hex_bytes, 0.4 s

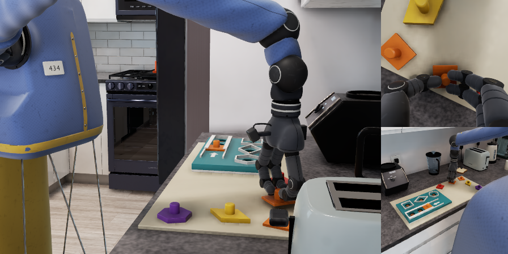R 194 344 984, -1 100 5, -30 -5 95, 9, tips 0 -17 158, 15 15 160, -15 13 159. Camera 370, 0 19 98, 100 0 0

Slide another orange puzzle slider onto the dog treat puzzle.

81AAF863A7F27B4902FFF80080E7FF8007F37FB8007E37F6
